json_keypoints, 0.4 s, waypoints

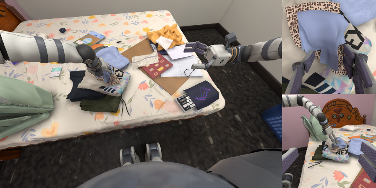R 430 -267 304, 19 98 -7, 98 -20 -11, 120. L 542 152 131, 36 1 -93, 18 -98 6, 62. Camera 130 -10 592, 46 -7 -89, -16 -99 0
{"right": {"points": [407.7, -385.0, 312.7, 362.1, -253.7, 311.7, 498.6, -281.1, 297.0]}, "left": {"points": [498.8, 151.2, 242.7, 549.6, 112.2, 133.2, 534.8, 192.7, 128.4]}}

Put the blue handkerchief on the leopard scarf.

{"right": {"points": [407.6, -385.0, 312.8, 362.1, -253.8, 311.7, 498.6, -281.2, 297.1]}, "left": {"points": [486.8, 157.5, 307.0, 536.7, 114.9, 197.0, 520.6, 203.0, 192.1]}}
